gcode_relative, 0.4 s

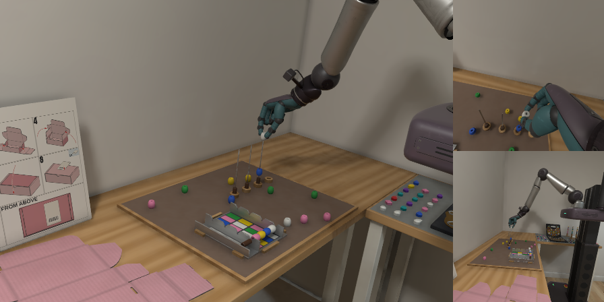R 619 -43 182, 7 37 -93, 98 -17 0, 5, tips 15 32 124, 16 59 125, 7 45 63, -10 43 56, -22 42 51. Base. Camera -160 971 593, 63 -69 -35, -71 -69 9

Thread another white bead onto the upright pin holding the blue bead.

G91 G1 X-0.1 Y0.2 Z-7.9 A0.0 B0.0 C0.0 S0.0
